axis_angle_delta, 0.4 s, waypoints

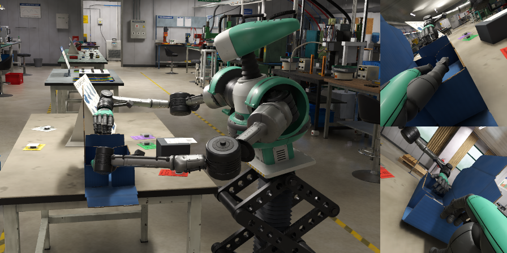R 564 -246 76, 5 48 -88, 11 87 48, 53, tips 15 14 125, 21 82 126, 4 82 125, -12 83 121, -27 86 109. L 572 84 13, -18 -45 -87, -7 89 -45, 0, tips 63 -97 78, 23 -80 105, 5 -84 111, -13 -79 106, -32 -68 91. Base. Camera 706 1524 494, -25 -95 -20, -97 25 3

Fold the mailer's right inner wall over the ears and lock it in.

right position: 0.7 7.0 1.3; rotation: 0.59 -0.02 0.81 5.8; gripper: 5.8; thumb: 0.0 -0.4 0.0; index: 0.0 0.0 0.0; middle: 0.0 0.2 0.1; ring: 0.0 0.0 0.0; little: 0.0 0.0 0.0
left position: -0.2 0.1 -1.9; rotation: -0.57 0.82 0.00 1.7; thumb: 0.3 0.2 0.2; index: 0.0 0.0 0.0; middle: 0.0 0.0 0.0; ring: 0.0 0.0 0.0; little: 0.0 0.0 0.0
base: 0.0 0.0 0.0
